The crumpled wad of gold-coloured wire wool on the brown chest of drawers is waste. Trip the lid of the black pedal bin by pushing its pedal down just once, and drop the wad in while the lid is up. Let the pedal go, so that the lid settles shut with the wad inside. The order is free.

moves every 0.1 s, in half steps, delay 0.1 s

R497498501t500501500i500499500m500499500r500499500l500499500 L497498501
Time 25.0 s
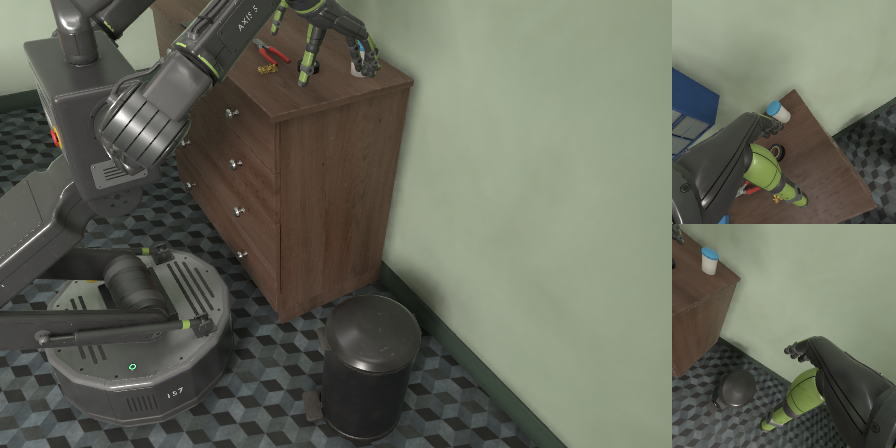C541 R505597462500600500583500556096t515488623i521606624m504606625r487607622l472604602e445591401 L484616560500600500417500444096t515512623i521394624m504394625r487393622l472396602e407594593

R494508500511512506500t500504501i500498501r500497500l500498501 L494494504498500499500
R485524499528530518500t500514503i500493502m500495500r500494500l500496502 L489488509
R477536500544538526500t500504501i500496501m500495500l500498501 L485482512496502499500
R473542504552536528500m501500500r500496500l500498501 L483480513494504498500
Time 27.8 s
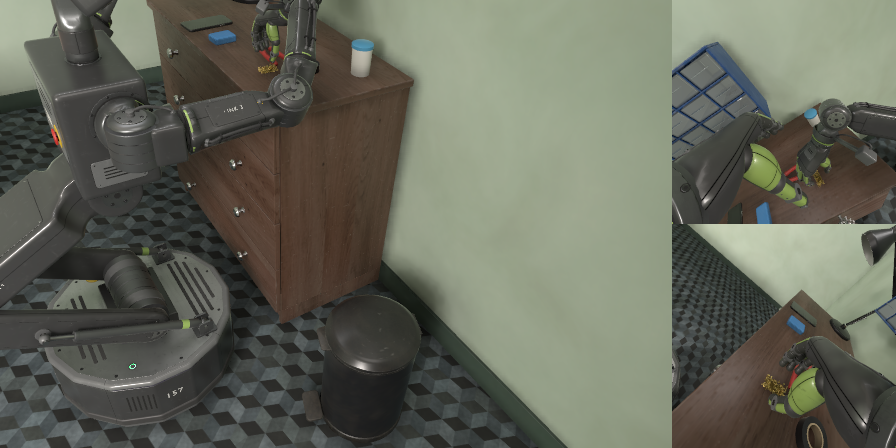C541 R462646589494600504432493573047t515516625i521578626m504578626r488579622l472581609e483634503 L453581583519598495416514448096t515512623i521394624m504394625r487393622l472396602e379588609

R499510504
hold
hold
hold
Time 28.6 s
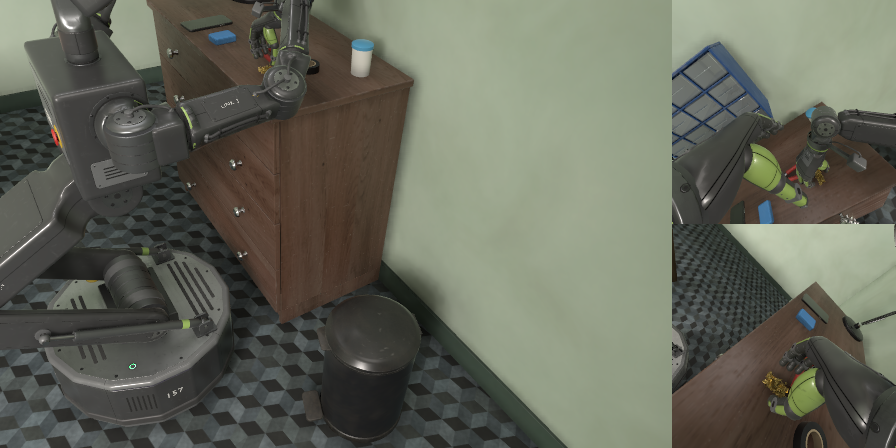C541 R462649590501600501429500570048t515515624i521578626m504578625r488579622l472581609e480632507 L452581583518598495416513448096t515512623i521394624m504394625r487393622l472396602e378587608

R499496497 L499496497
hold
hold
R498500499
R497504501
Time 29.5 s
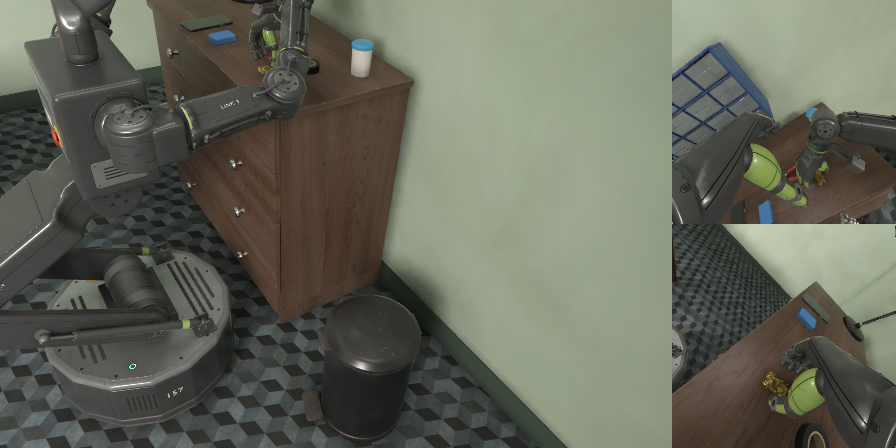C541 R462651591501600501429500571043t515518625i521576626m504576625r488576622l472579609e480633508 L452580583518598495416513448096t515512623i521394624m504394625r487393622l472396602e378586608

R499508497t500499500i500500499m500499500
R499508497i500501500
R501510498t500499500i500500501m500499500r500499500l500499500
R501510498t500503500i500499500r500496500l500496500
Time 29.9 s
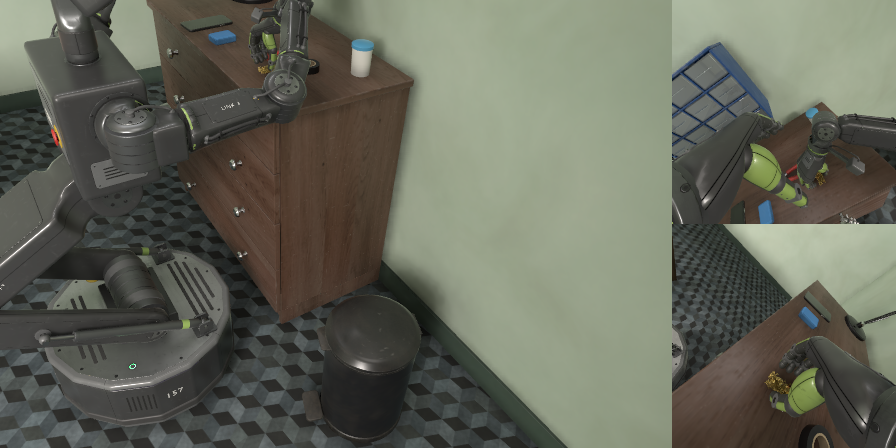C541 R461653591501600501429500570040t515520624i521574625m504575625r488575622l472577609e480635507 L452580583518598495416513448096t515512623i521394624m504394625r487393622l472396602e378586608

R499508497t501510498i500494499m500497499
R499508497t500504500i500497500m500499500e503498497
R501510498t501510498i500493499m500497499
R501508496t500501500i500499500m500499500
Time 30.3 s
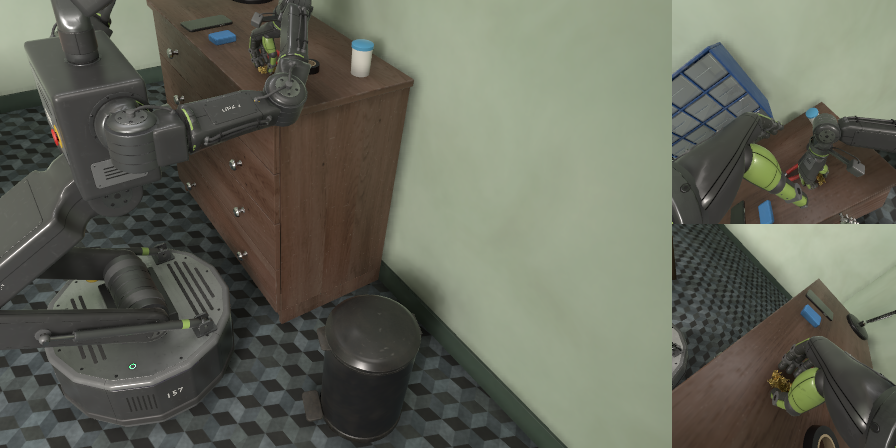C541 R461656591501600501429500570030t516526623i521570625m504572625r488572622l472574609e480636507 L452580583518598495416513448096t515512623i521394624m504394625r487393622l472396602e378586608

R499510497t499496501i500502500
R499498497t499493502m500500501
Rt499491502i500505501
Rt499492501
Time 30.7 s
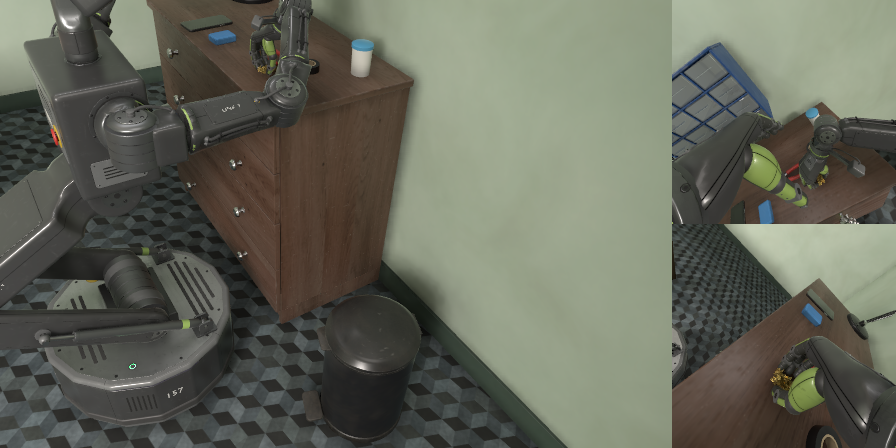C541 R461657591501600501429500570029t515527624i521570625m504571625r488571622l472574609e481636506 L452580583518598495416513448096t515512623i521394624m504394625r487393622l472396602e378586608

Ri500501500
Rt499494501i500499500
hold
Rt500501501i500497500m500496500r500496500l500496500
Rt500505500i500495500m500495500r500495500l500495500
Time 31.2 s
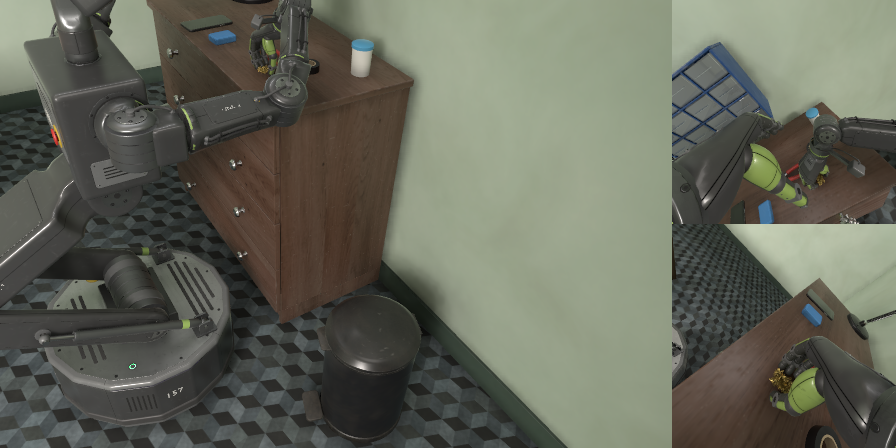C541 R461656591501600501429500570035t515521625i521572625m504571626r488571622l472574609e480636506 L452580583518598495416513448096t515512623i521394624m504394625r487393622l472396602e378586608

Rt500507500i500495500m500494500r500495500l500495500
Rt500508499i500495500m500494500r500495500l500495500
Rt500508499i500495500m500494500r500495500l500495500
Rt500507499i500495500m500494500r500495500l500495500
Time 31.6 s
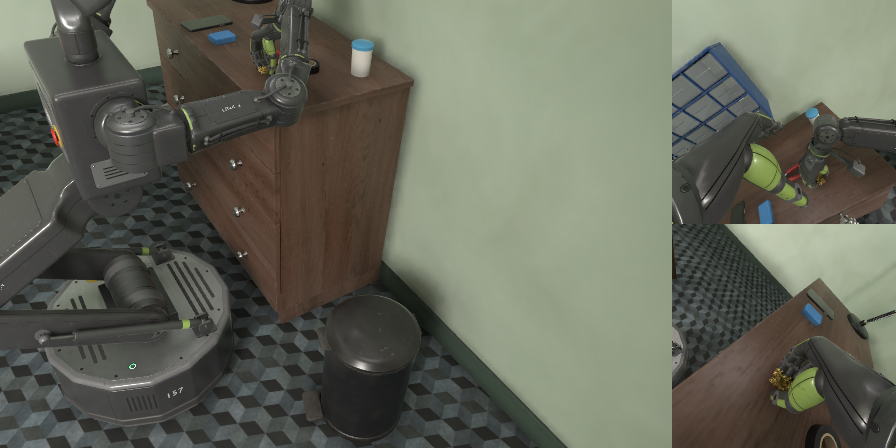C541 R462656591501600501429500571026t515525625i521566625m504565626r488566622l472568609e480636506 L452580582518598495416513448096t515512623i521394624m504394625r487393622l472396602e378586608

Rt500506500i500495500m500494500r500495500l500495500
Rt500503499i500499499m500499499r500494500l500494500
Rt501511497i500496498m500498498
Rt502519494i500492497m500496497
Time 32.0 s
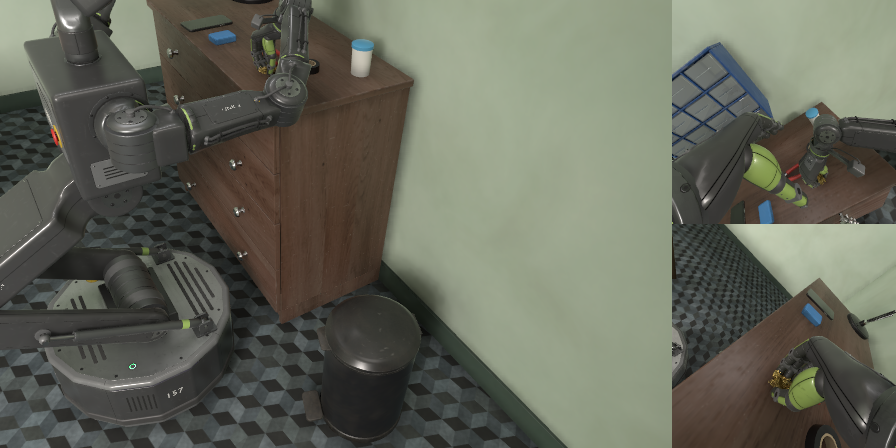C541 R462656591501600501429500571019t515527625i521563626m504560626r488559622l472561609e480636506 L452580583518598495416513448096t515512623i521394624m504394625r487393622l472396602e378586608

Rt502523493i500489497m500494498r500497499
R499490497r500496499
R499478497i499488497r500496498
R498448499i499488496
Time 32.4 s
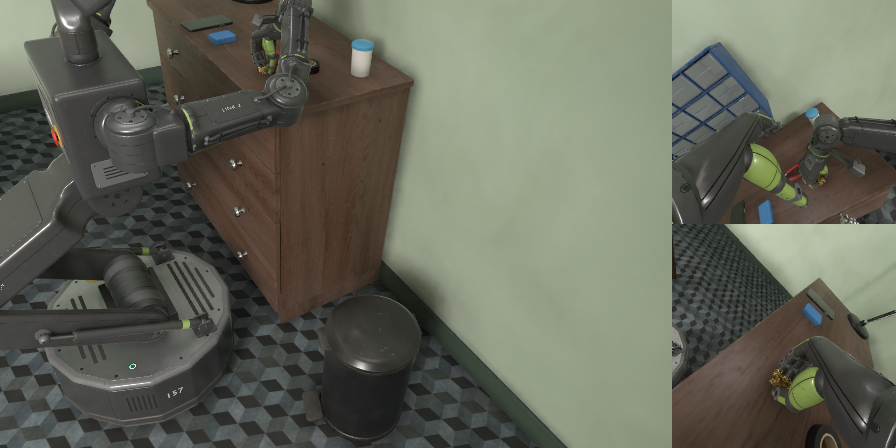C541 R462655591501600501429500570017t515530624i521563625m504560625r487558622l472559609e480635507 L452580583518598495416513448096t515512623i521394624m504394625r487393622l472396602e378586608

R501424498t501521493
R499438497l500499500
R499474497
hold
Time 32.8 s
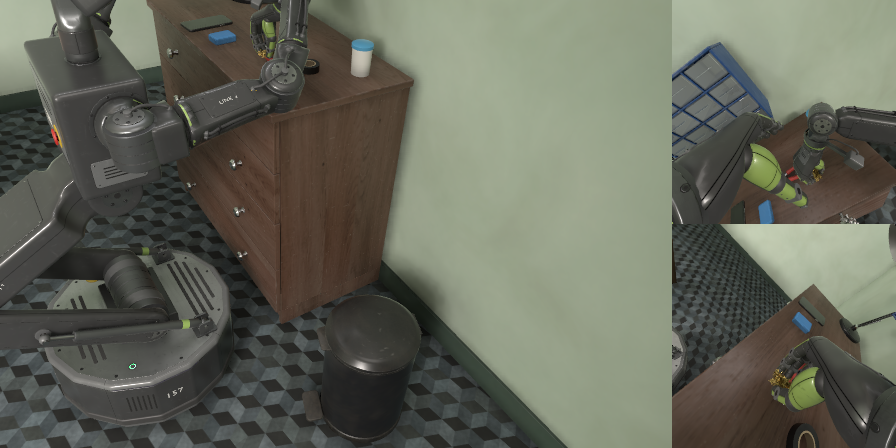C541 R461644591501600501429500570017t516530624i521562625m504560625r487557621l472559609e478628509 L452580583518598495416513448096t515512623i521394624m504394625r487393622l472396602e378586608

hold
hold
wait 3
R501498496
hold
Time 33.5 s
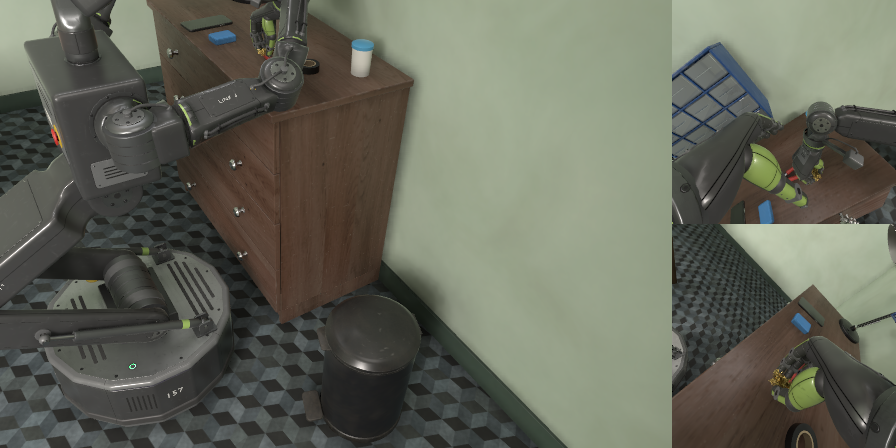C541 R461644591501600501429500570017t516530624i521562625m504560625r487557621l472558609e478628509 L452580583518598495416513448096t515512623i521394624m504394625r487393622l472396602e378586608

Rt500521492r501498499
R499498497
R504496489501498504500
R517490463506494513500
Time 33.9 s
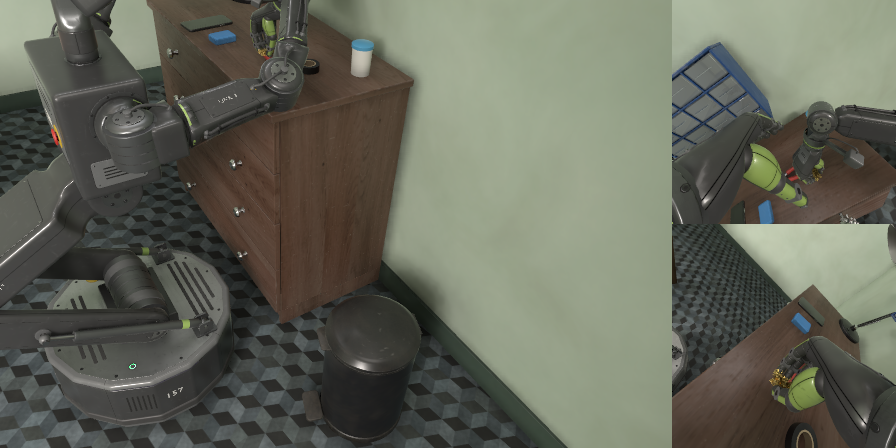C541 R462644591501600501429500570017t515530624i521562625m504560625r488558621l472558609e478628509 L452580583518598495416513448096t515512623i521394624m504394625r487393622l472396602e378586608

R531484439514490522500
R541482423519488525500t499520493e546544427
R544484414523486525500e543548424
R545484405526486522500e537554415
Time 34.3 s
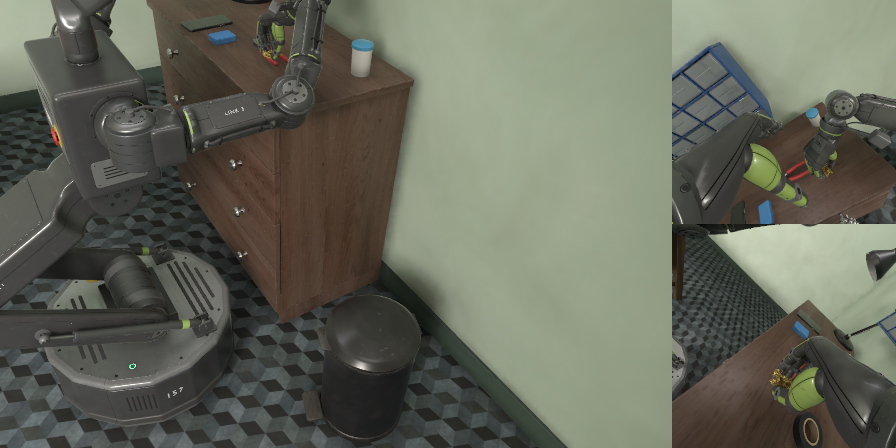C541 R467641580487599510426484565017t515530624i521562625m504560625r488558621l472558609e486635498 L453580583518598495416513448096t515512623i521394624m504394625r487393622l472396602e378586608

R544490401530488519500e532558407
R546494395533492513500
R545500393533496507500
R543508392534498501500
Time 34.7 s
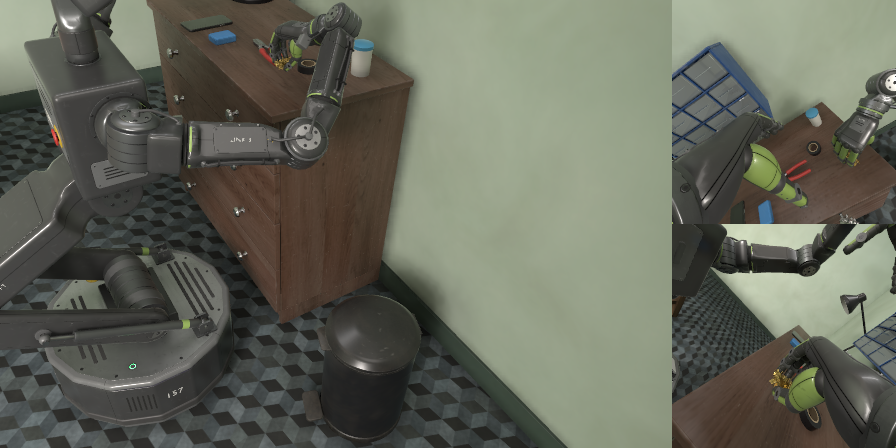C541 R477639560472591530424460552017t515530624i521562625m504560625r488558622l472558609e493647478 L452580583518598495416513448096t515512623i521394624m504394625r487393622l472396602e378586608

R540518395531502496500
R534530400527506490500e486546385
R530542407520510484500
R523556413513512479500
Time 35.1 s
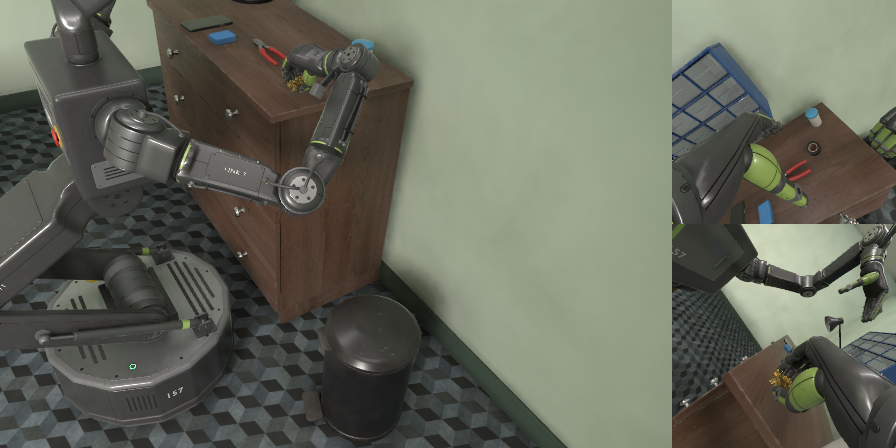C541 R486643538476582551424451542017t515530624i521562625m504560625r488558622l472558609e492659453 L453580582518598495416513448096t515512623i521394624m504394625r487393622l472396602e378586608

R518570424507512479500
R512584432501510477500
R508596439494510475500
R504604446488510475500e453500414
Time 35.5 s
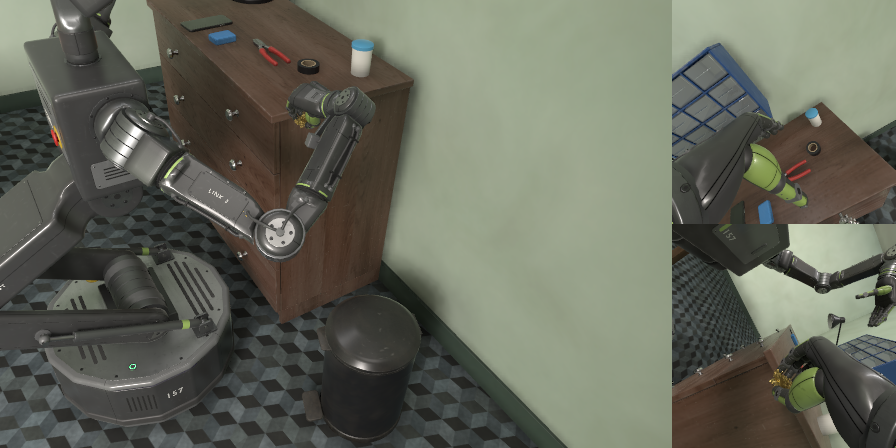C541 R491658521494581559421460546017t515530624i521562625m504560625r488558622l472558609e483666430 L453580582518598495416513448096t515512623i521394624m504394625r487393622l472396602e378586608

R499612453486508474500e454492423
R496618456483506475500
R495622460481506475500
R493624464483504475500
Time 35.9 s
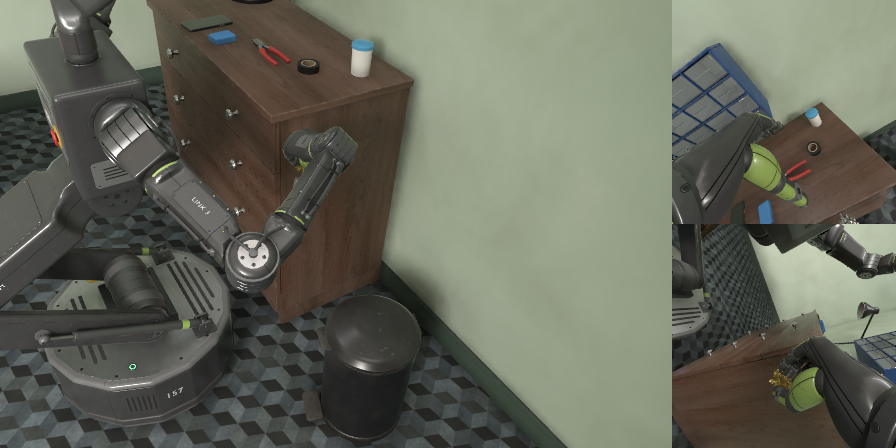C541 R492683510513586550418481554017t515530624i521562625m504560625r488558622l472558609e473666413 L453580582518598496416513448096t515512623i521394624m504394625r487393622l472396602e378586608

R491626465482504477500
R488628466484504478500
R488628468487504477500
R488630468489504477500e474512485
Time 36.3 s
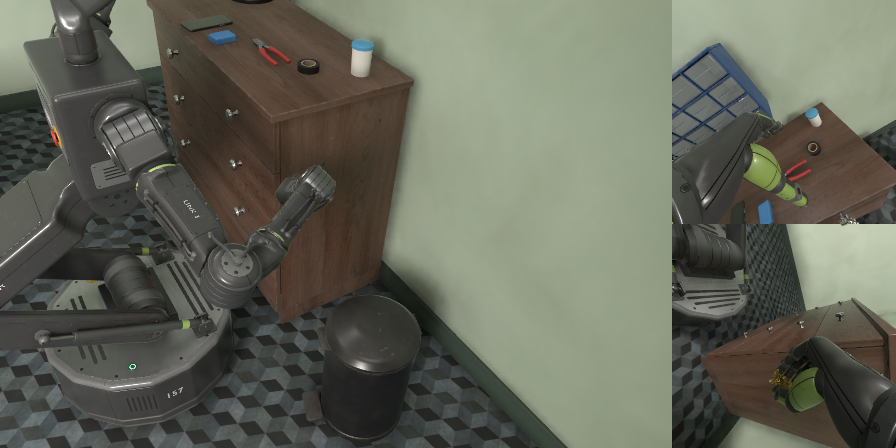C541 R491711502530587538419503558017t515530624i521562625m504560625r488558622l472558609e466666405 L453580582518598496416513448096t515512623i521394624m504394625r487393622l472396602e378586608

R488630468491504478500e474520489
R488630466491506476500
R488628466491506476500
R489626465492506474500
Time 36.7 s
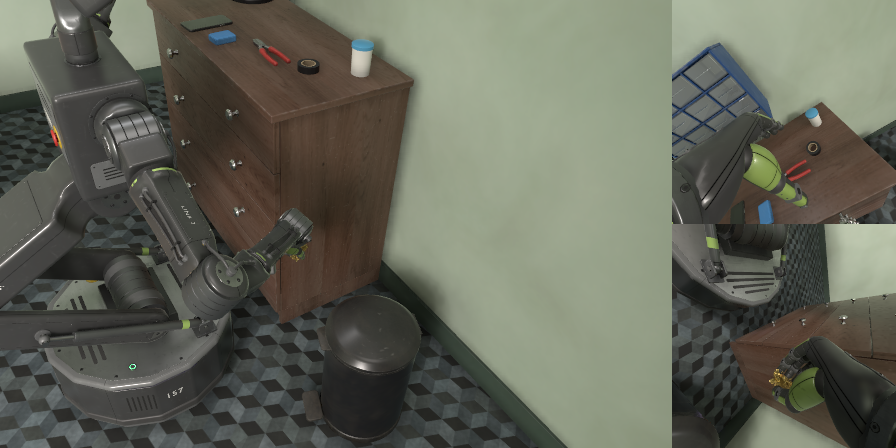C541 R490741494547583530423521560017t515530624i521562625m504560625r488558622l472558609e459671402 L453580582518598496416513448096t515512623i521394624m504394625r487393622l472396602e378586608

R489624463490506473500
R492620461490508473500
R497614459490508473500
R500608458488508473500e430566525
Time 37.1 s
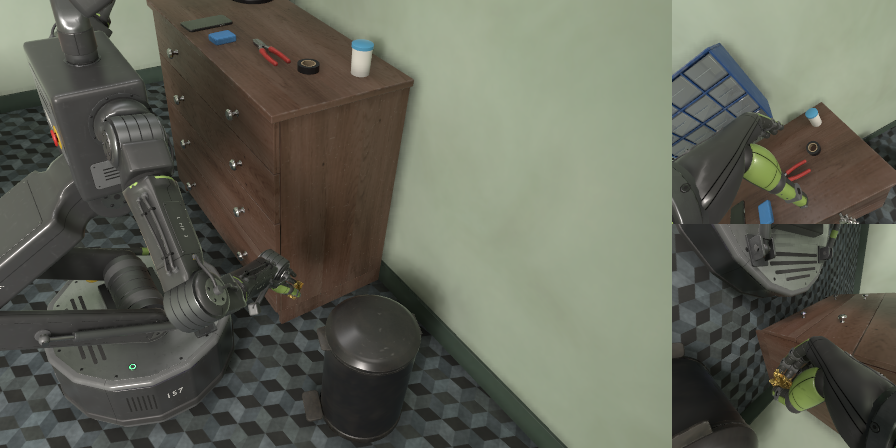C541 R489768486563574522432539562017t515530624i521562625m504560625r488558622l472558609e450682404 L452580582518598496416513448096t515512623i521394624m504394625r487393622l472396602e378586608

R507600456484508473500t500520494m501494497e426566532
R512592453481508475500e432562538
R516580453481508476500e439554543
R518568453481508481500e448548546
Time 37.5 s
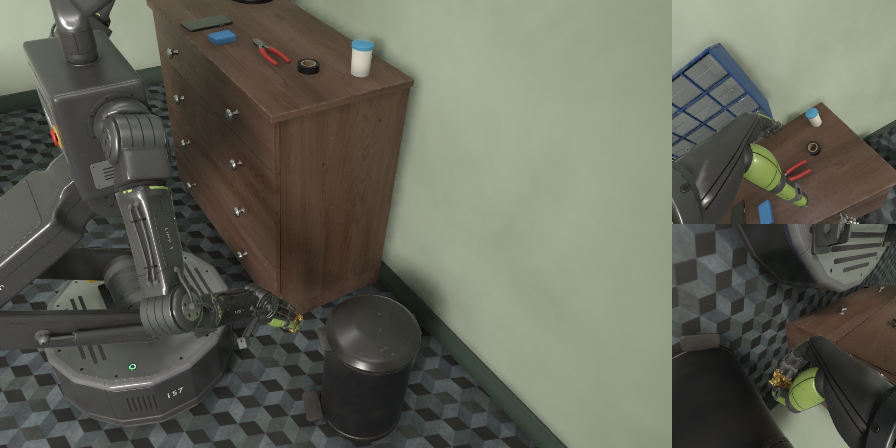C541 R490790476578562512445558560017t514529624i521562625m504560625r488558621l472558609e436696411 L452580582518598496416513448096t515512623i521394624m504394625r487393622l472396602e378586608

R519558456482508483500e459540547
R519548462484508486500e469534547
R516534472487508489500e481524538
R509514486e491512520
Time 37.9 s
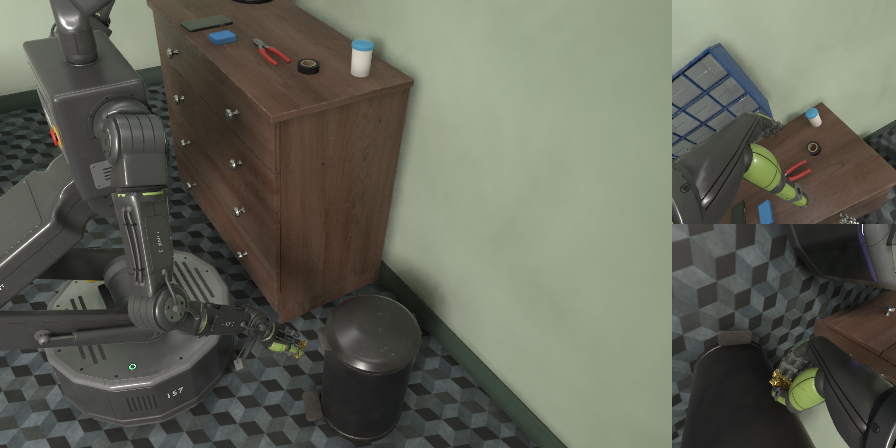C541 R494803466585552500456572554017t514529624i521562625m505560625r488558621l472558609e427705420 L452580582518598496416514448096t515512623i521394624m504394625r487393622l472396602e378586608

R503502497498502499500e496504505
hold
hold
hold
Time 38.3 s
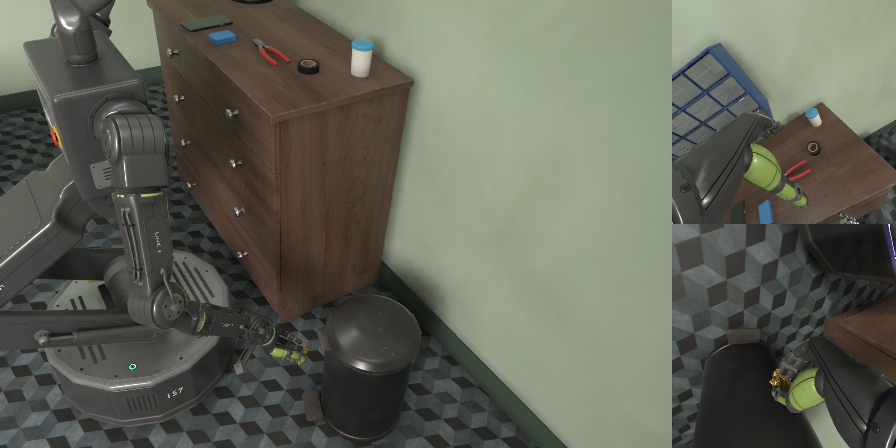C541 R495805464586550497459574553017t514529624i521562625m505560625r488558621l472558609e425706423 L452580582518598496416513448096t515512623i521394624m504394625r487393622l472396602e378586608

hold
hold
R501498503
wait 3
R500502500 L499502502
R500510500e499510502 L499510502e500510500
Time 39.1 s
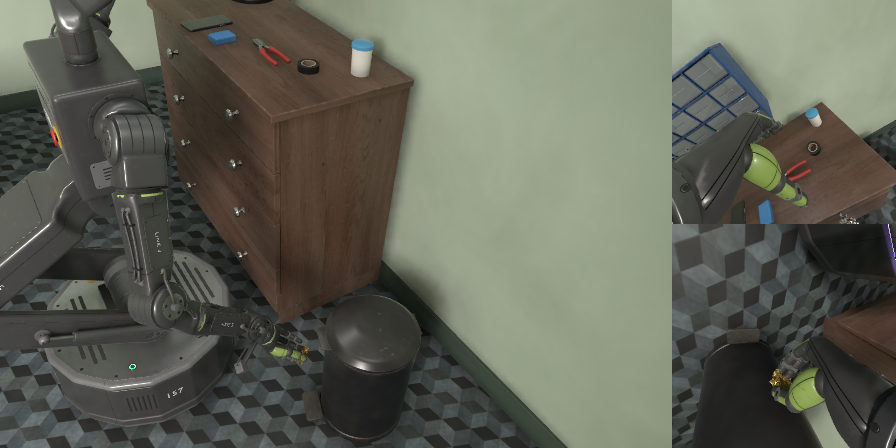C541 R496805464586550497459574553017t514529624i521562625m505560625r488558621l472558609e426706423 L452580582518598496416514448096t515512623i521394624m504394625r487393622l472396602e378586608

R500522500e498524499 L499522502e500524500
R500536500e500538500 L501536503e500538500
R500546500e501544504 L502548501e499544502
R499552502e504546508 L500554500e498548506
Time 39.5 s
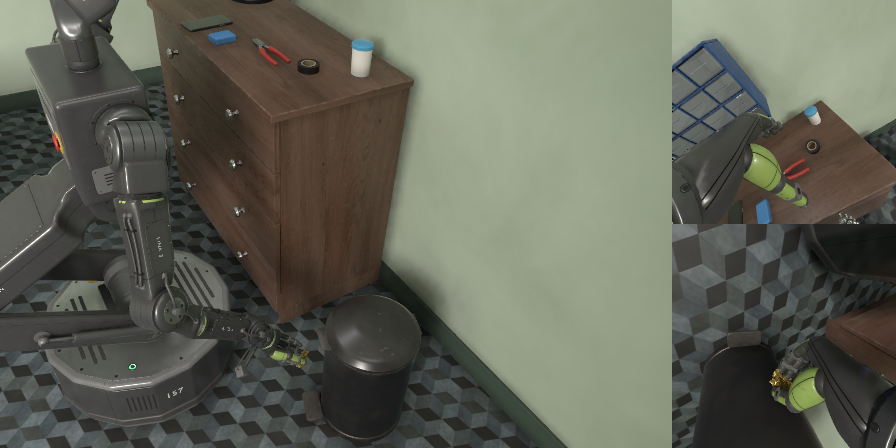C541 R496811464586550497459574553017t514529624i521562625m505560625r488558621l472558609e426711424 L452585582518598496416514448096t515512623i521394624m504394625r487393622l472396602e378591608

R499546502e503544503 L499546502e499546504
R499540502e500542500 L499540502e500542500
R501538498e499540497 L500538500e501540498
R500540500e500542500 L500540500e500542500
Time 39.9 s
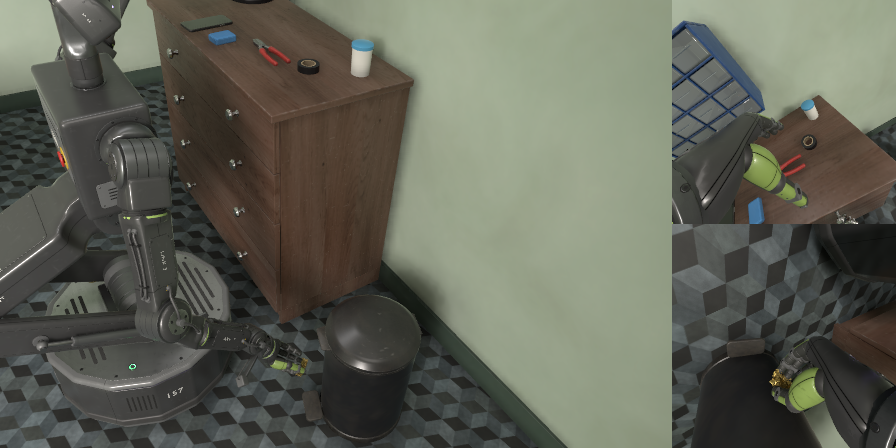C541 R495821464586550497459574553017t514529624i521562625m505560625r488558621l472558609e426721425 L452596582519598496416514448096t515512623i521394624m504394625r487393622l472396602e377601609

R500540500e500542500 L501540503e500542500
R500540500e500542500 L501540503e500542500
R500538500e501540498 L499538502e500540500
R500538500e500540500 L499540502e500540500
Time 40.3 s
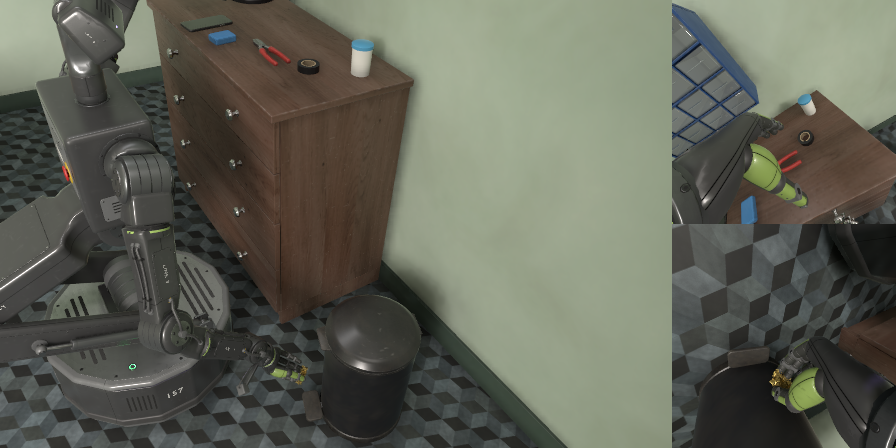C541 R495830464586550497459574553017t514529624i521562625m505560625r488558621l472558609e426730425 L452605582518598496416514448096t515512623i521394624m504394625r487393622l472396602e378610609

R500536500e501540498 L501538503e500538500
R500528500t501521493e496536492 L501530503e502534494
R500516500e497526490 L500516500e503522492
hold
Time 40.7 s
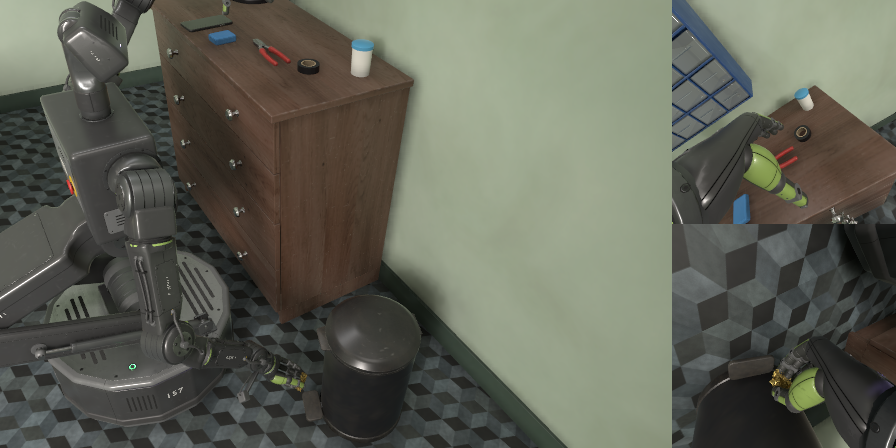C541 R495838464586550497459574553017t515529624i521562625m505560625r488558621l472558609e426739424 L452613582518598496416513448096t515512623i521394624m504394625r487393622l472396602e378619608

hold
L501500503
hold
hold
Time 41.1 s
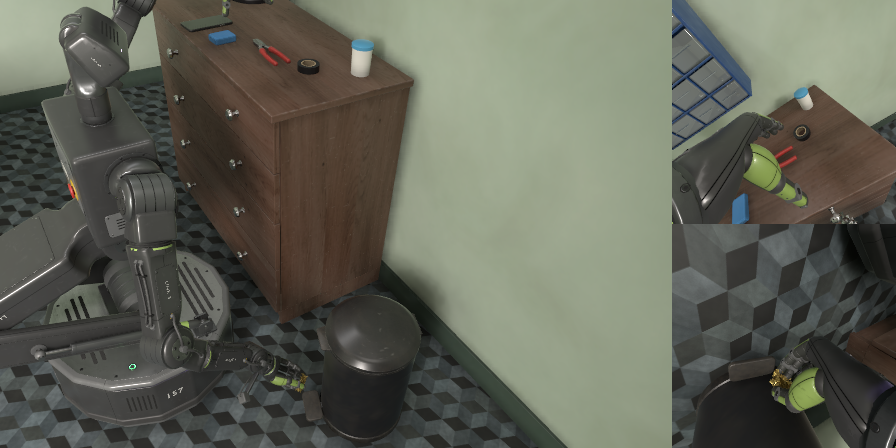C541 R495839464586550497459574553017t515529624i521562625m505560625r488558621l472558609e425740423 L452613582518598496416514448096t515512623i521394624m504394625r487393622l472396602e378620608

R512508502503506499500
R527518503506510496500
R531520502508512496500
R525522502505512498500
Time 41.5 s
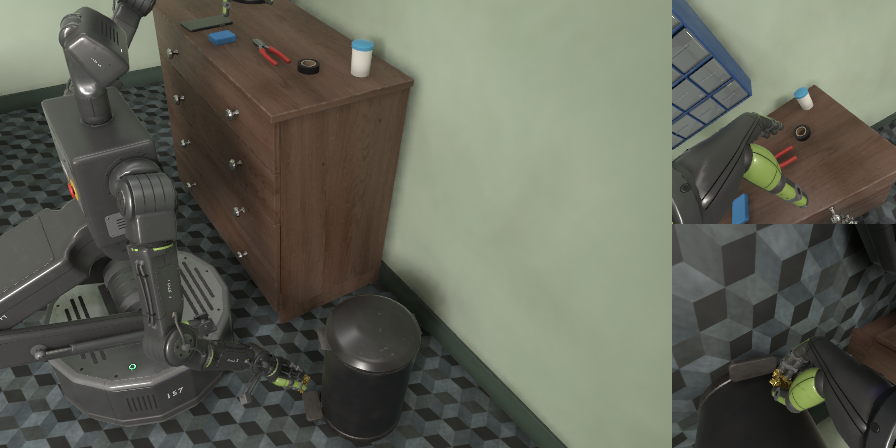C541 R498841464587549494462574556017t515529624i521562625m505560625r488558621l472558609e427741426 L452613582518598496416514448096t515512623i521394624m504394625r487393622l472396602e378620608

R516524503502510501500
R507528504497508503500
R504526501494506504500
R501522503496504505500
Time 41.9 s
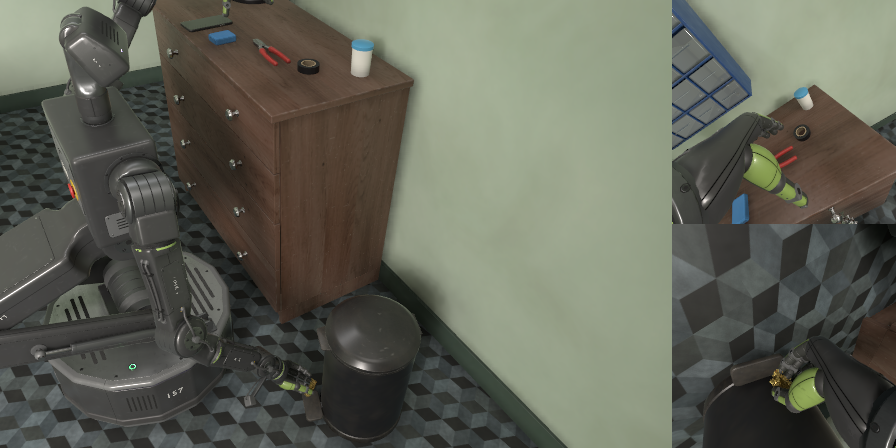C541 R502846465586549488466573560017t515529624i521562625m505560625r488558621l472558609e430744434 L452614582518598496416514448096t515512623i521394624m504394625r487393622l472396602e378620608

R502518501496504505500
R499516502496504505500
R500520500t503523493i500494498m500497499
R501524498497504503500t505524493i500497499
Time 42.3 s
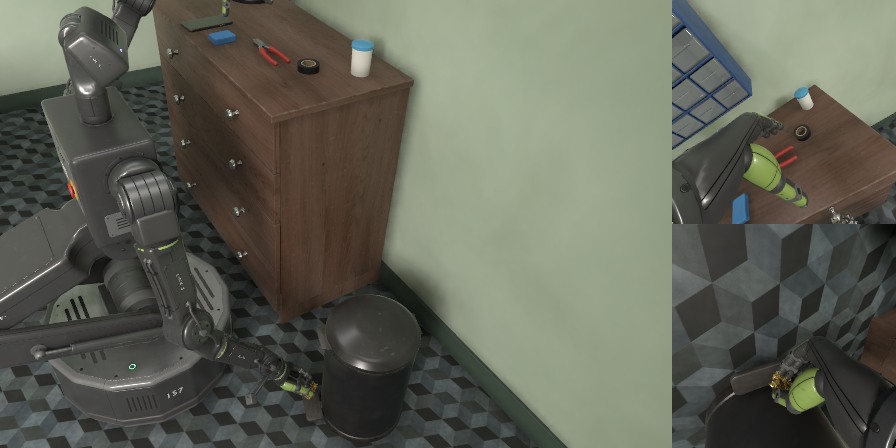C541 R502850465584552485466573559017t512526624i520557624m505558624r488558621l472558609e433745439 L452613582519598496416514448096t515512623i521394624m504394625r487393622l472396602e378620608

R501526496496504505500t505526492i500496498m500497499r500498499
R501526496496504505500
R501526496495504502500
R499524497495504502500
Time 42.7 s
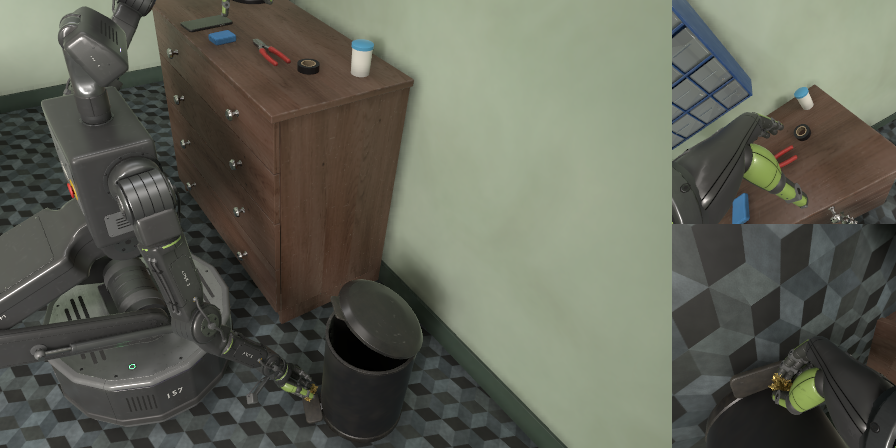C541 R502853465582554482465573558017t512525625i520555623m505557624r488557621l472558609e437745444 L452614582519598496416514448096t515512623i521394624m504394625r487393622l472396602e378620608

R499522497
R496520499497502503500
R494518500496502505500
R494514498496504505500
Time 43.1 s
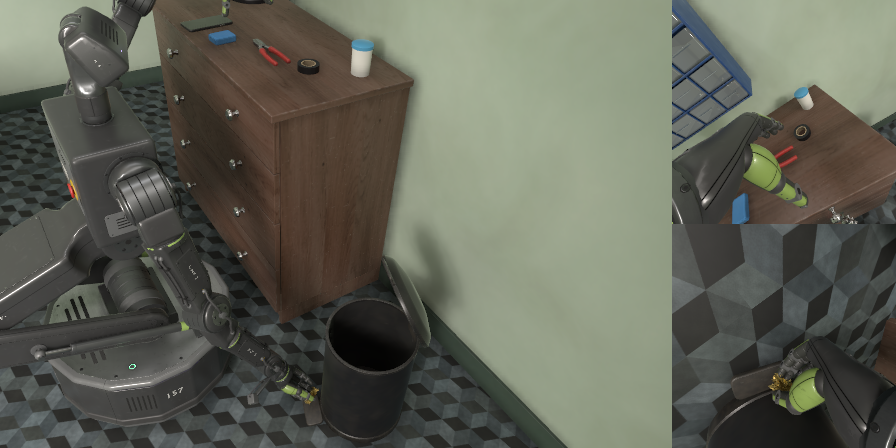C541 R503857466581555479465574557017t511525625i520555623m505557624r488558621l472558609e442745452 L452614582519598496416514448096t515512623i521394624m504394625r487393622l472396602e378620608

hold
R496508494497502501500
hold
hold
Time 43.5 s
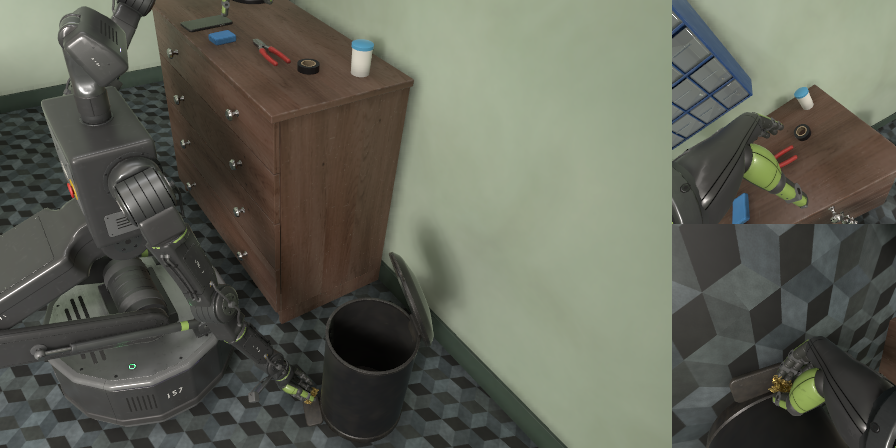C541 R503858466580556477464574557016t510522625i520551622m505555623r488557621l472558609e445744457 L452613582519598496416514448096t515512623i521394624m504394625r487393622l472396602e378620608

R490504492500500500500
R497490497507496492500
R506452515529484464500
R500400536553472438500t505526493m500496499e405502389
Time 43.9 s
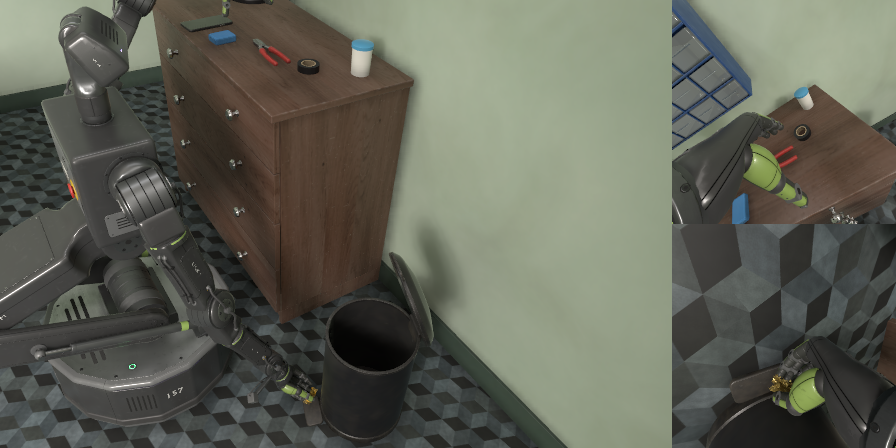C541 R502857466581555480464573558017t511524625i520555623m505557624r488557621l472558609e441745452 L452614582518598495416513448096t515512623i521394624m504394625r487393622l472396602e378620608

R498340506554474421500t502521494i500487496m500493497e393484375
R500290458547486412500e386464375
R487246439551492412500t499520494i499485495r500498500e391444379
R455214457566486419500e406426384
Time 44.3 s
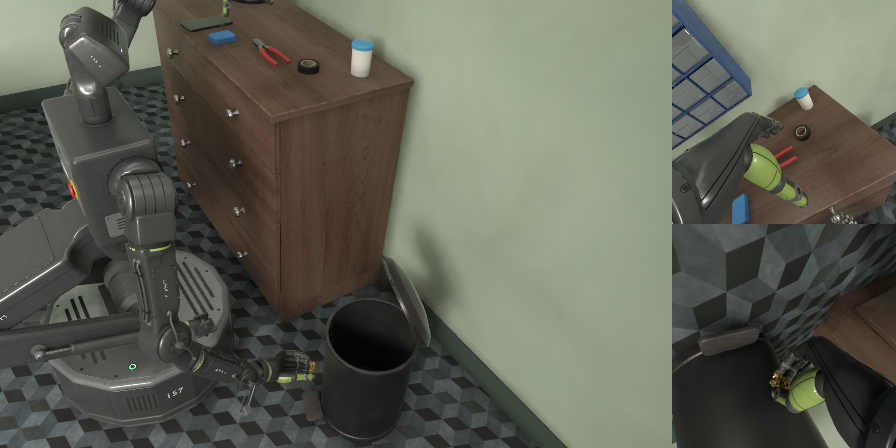C541 R503825467599509507489560579017t514528625i521560625m504559625r488558621l472558609e419742426 L452614582518598496416513448096t515512623i521394624m504394625r487393622l472396602e378620608

R488218479578490444500e452428405
R623274523588504496500t500521494r500496499e543472460
R701356549578510531500t500513497i500492497m500496498r500498499e601514509
R632428534545506524500t500502500i500499500m500499500r500499500
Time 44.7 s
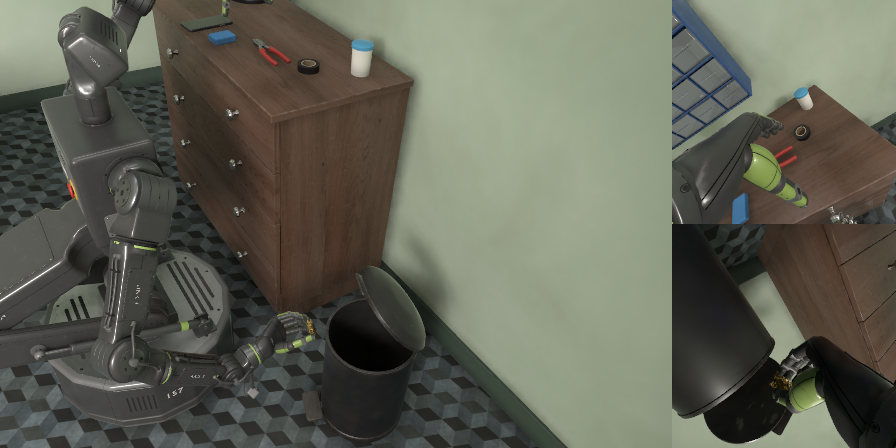C541 R509769463596473500503511599017t512527625i520559625m504559625r487558622l472558609e411730408 L452613582519598496416514448096t515512623i521394624m504394625r487393622l472396602e378620608

R535478514514500507500t500499500i500502500m500502500r500502500l500502500
Rt500497499i500505500m500504500r500505500l500504500
Rt501494499i500509500m500509500r500512500l500508500
R500498500500500500500t502490499i500514500m500514500r501510500l499516500
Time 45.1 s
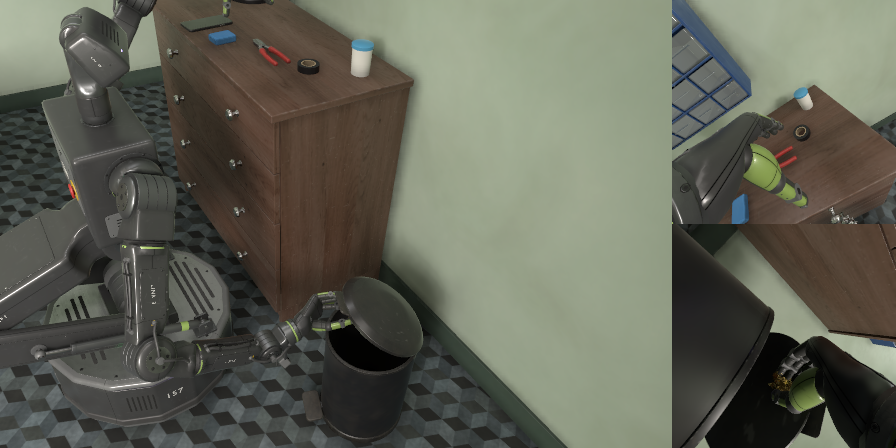C541 R526761467599484494505491599021t513525625i520561625m504560625r487560622l473559609e420732410 L452614582518598496416514448096t515512623i521394624m504394625r487393622l472396602e378620608

Rt502494500i501511501r501510500l499516500
Rt501499500r500507500l499513500
Rt501502500l500513499
Rl501511499
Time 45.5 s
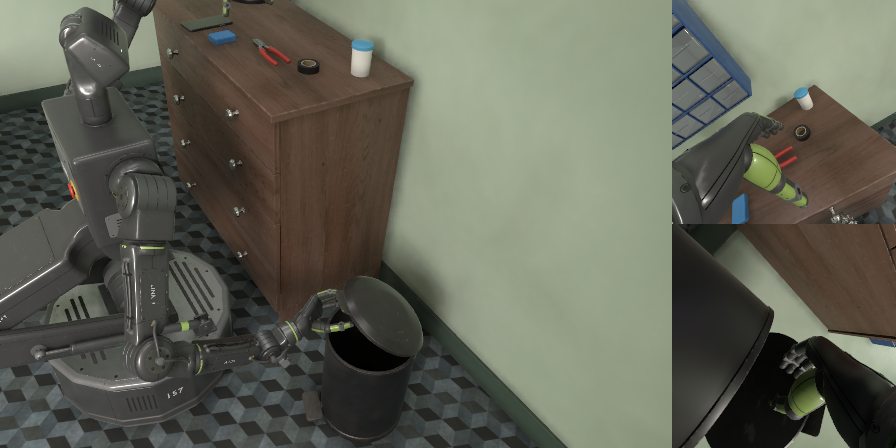C541 R526761467599484494505491599042t514517624i521574625m504574625r488572622l473574609e420732410 L452614582518598496416514448096t515512623i521394624m504394625r487393622l472396602e378620608

hold
hold
R477504499500498500500
R453508497501496498500l500500499
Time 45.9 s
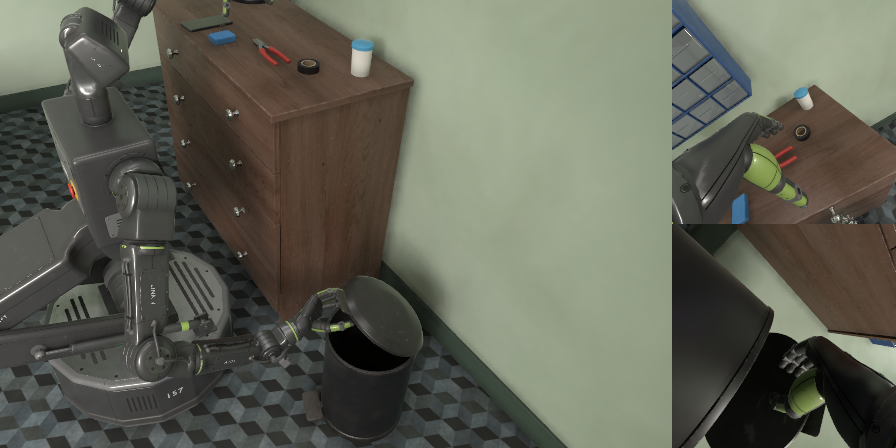C541 R526761467599484494505491599040t515519624i521574626m504574625r487575622l474584608e420732410 L452614582518598496416514448096t515512623i521394624m504394625r487393622l472396602e378620608

R434510496501496498500l500497500
R427506496503494499500l500495501
R424502495503494497500
R422500494503494497500l499495501
